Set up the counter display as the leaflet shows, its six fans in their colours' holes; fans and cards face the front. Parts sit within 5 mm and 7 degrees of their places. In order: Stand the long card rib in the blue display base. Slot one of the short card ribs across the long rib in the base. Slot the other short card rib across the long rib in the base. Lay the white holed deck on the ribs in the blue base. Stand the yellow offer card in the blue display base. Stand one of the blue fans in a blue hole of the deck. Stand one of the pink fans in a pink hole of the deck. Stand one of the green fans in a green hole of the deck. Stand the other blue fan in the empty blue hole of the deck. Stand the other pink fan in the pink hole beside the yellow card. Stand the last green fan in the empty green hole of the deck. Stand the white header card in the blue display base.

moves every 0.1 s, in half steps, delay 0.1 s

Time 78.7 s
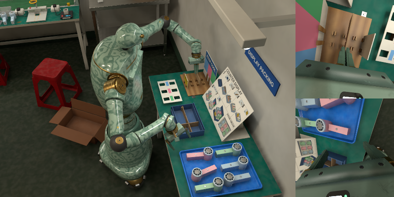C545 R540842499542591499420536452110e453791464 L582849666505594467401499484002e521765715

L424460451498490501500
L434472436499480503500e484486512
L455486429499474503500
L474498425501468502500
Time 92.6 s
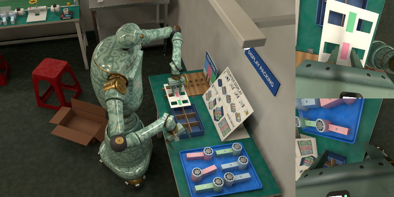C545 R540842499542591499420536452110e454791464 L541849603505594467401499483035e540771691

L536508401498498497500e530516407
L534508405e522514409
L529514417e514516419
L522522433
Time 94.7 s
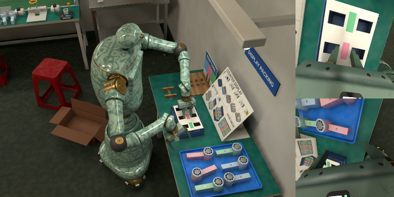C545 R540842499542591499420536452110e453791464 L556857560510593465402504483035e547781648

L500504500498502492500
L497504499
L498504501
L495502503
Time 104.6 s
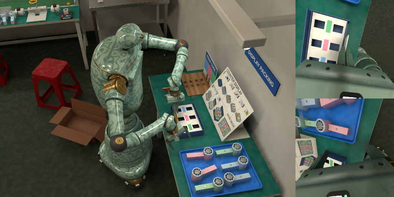C545 R540842499542591499420536452110e454791464 L535841557506593464401500483002e548772645

hold
L499502503
L499506503
L499508503503500501500
L501510502
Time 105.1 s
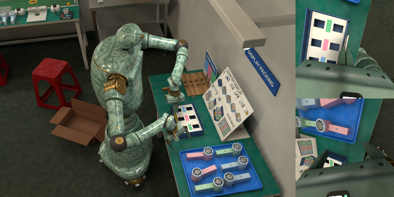C545 R540842499542591499420536453110e453791464 L535842557506593464401500483002e548773646

L500510500
L498510501
L501508502
L505506502
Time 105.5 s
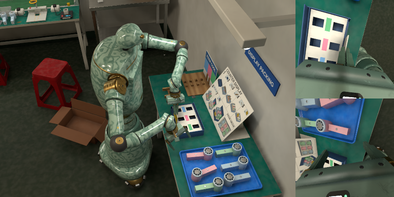C545 R540842499542591499420536453110e453791464 L535845557506594465401500483002e548774645

L505508502
L503508501
L500508500
L500510500
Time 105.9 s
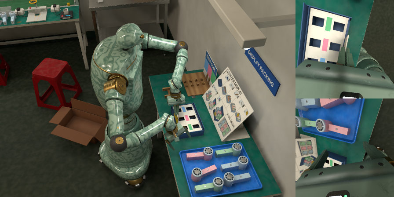C545 R540842499542591499420536453110e453791464 L536846558506594465401500483002e548775645

L500510500
L500510500
L498510501
L498508501
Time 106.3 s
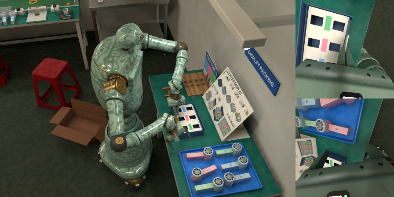C545 R540842499542591499420536453110e453791464 L536849557506594465401500483002e547776645

L501506497
L501502493
L499502494497500499500
L498504501495500498500
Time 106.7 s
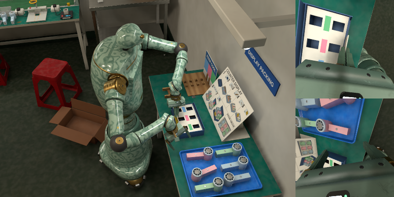C545 R540842499542591499420536453110e453791464 L537850556506593465401500483002e547777644

L498504505493500499500
L498504505490500499500
L500504504492500498500
L497502504
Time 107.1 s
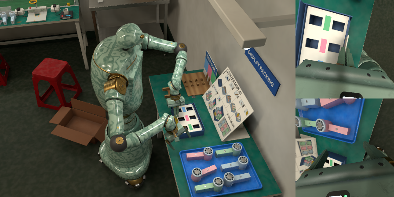C545 R540842499542591499420537452110e453791464 L536851557507591459401500483002e547780647

hold
hold
L501510502
L501520502
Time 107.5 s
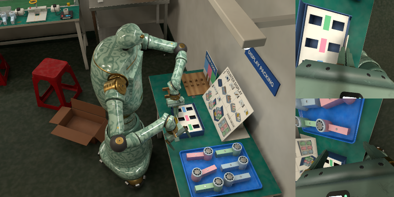C545 R540842499542591499420537453110e453791464 L536852558507591459401500483002e547781648

L498522501
L497520499
L500512500
hold
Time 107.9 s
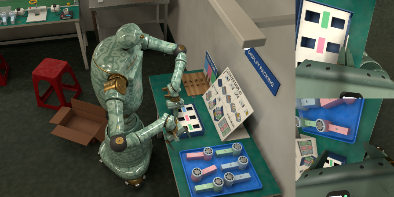C545 R540842499542591499420536453110e453791464 L536856558507591459401500483002e546784648

hold
L500500500500500500512
hold
hold
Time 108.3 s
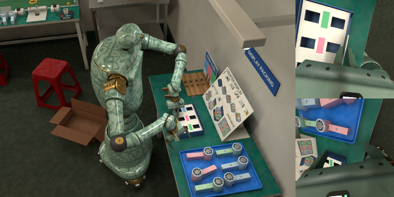C545 R540842499542591499420536453110e453791464 L536857558507591458401500483014e546784648

hold
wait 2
L497474504
L498446508
L500430516e512448516
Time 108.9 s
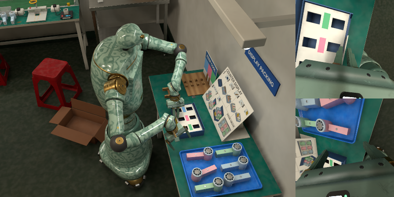C545 R540842499542591499420536453110e454791464 L536853558507591458401500483014e547783649

L503428526
L515450551500498500500
L526476579500496500500
L533494596501496502500
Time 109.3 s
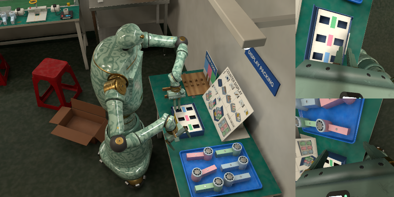C545 R540842498542591499420537453110e453791464 L539840567508590458402501482014e549773656

L535502599501496502500
L534504598500494500500
L535504599e469486596
L536502601500496500500
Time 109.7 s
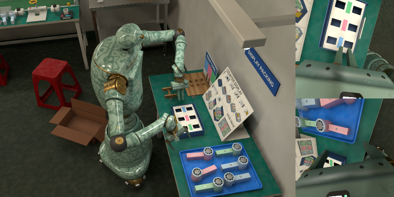C545 R540842499542591499420537453110e453791464 L546840589509590458402500478014e545771679

L535502602500494500500
L534504600
L535504599503496501500
L537502598503494501500
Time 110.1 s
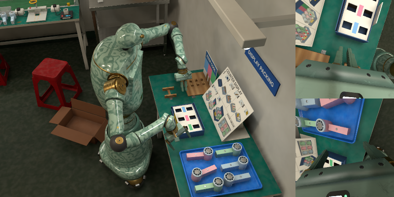C545 R540842499542591499420537452110e453791464 L555841611510590459403500475014e535768699

L537502598500494500500
L535504599500496500500e446490556
L534504598502496499500e453492543
L533502591502496499500e454498537
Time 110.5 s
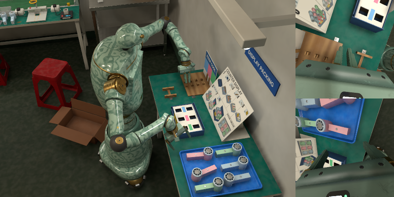C545 R540842499542591499420537452110e453791464 L563842633512591459404500472014e523767713

L529502585500496500500e461500529
L523502570500496500500e471498521
L516500548
L509500525
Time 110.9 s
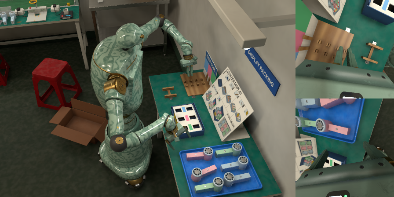C545 R540842499542591499420536452110e453791464 L569842650513590460405500469014e514766720

hold
hold
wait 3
L499498498
hold
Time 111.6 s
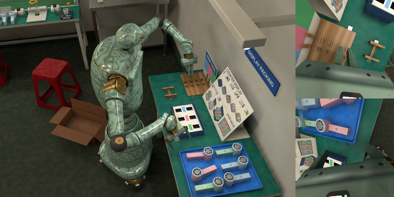C545 R540842499542591499420536452110e454791464 L570842652513591460405500469014e513766721

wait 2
R500494500 L500494500
R500482500e498478501 L500480500e494498501
R498464501e497460502 L498464501e488490502
R497450499499500498500e497450502 L497454502e487478501
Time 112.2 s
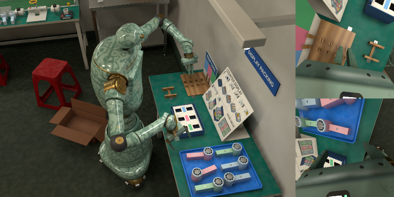C545 R540840499542591499420536453110e454790464 L570840652513591460405500469014e513766721

R498446501e498450501 L498448501e489474501
R500448500e498452501 L500448500e491474500
R500456500e499458503 L500456500e493474499
R500462500e499460503 L498462501e495474498
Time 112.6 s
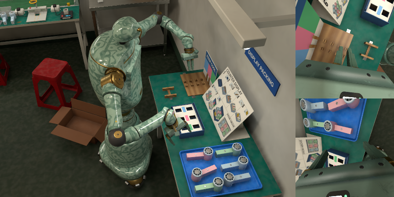C545 R540829499543590499420537452110e453779464 L570829652513591460405500469014e510761721

R498466501e499462503 L498464501e495476498
R500466500e499464503 L500466500e494480497
R500474500e498466505 L500476500e495482496
R500490500501500502500e500480504 Le498494497
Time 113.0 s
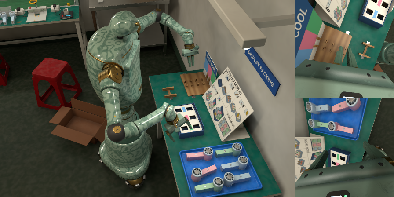C545 R540821499543590498420537452110e453770465 L570821652513591460405500469014e509755721

hold
hold
hold
hold
